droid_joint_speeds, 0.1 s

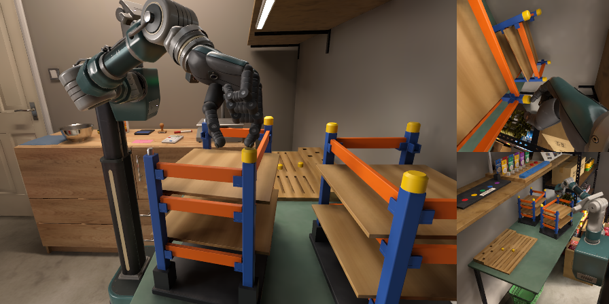R joints 106 80 -83 53 70 -60 -40, 499 -766 307, 1 -59 -81, 100 0 1, 14, tips 15 27 124, 15 67 125, 6 44 74, -9 40 66, -21 39 60. Torso joints 741. Base. Camera 510 -1112 400, -6 95 -31, 100 5 -2

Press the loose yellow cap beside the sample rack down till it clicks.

[-0.09, 0.02, -0.02, -0.01, 0.04, 0.09, -0.02, 0.86, 0.000, 0.000, 0.000, 0.000, 0.000, 0.000, 0.000, 0.000, 0.000, 0.000, 0.000, 0.000, 0.000, 0.000, 0.000, -0.001, 0.000, 0.000, 0.00]
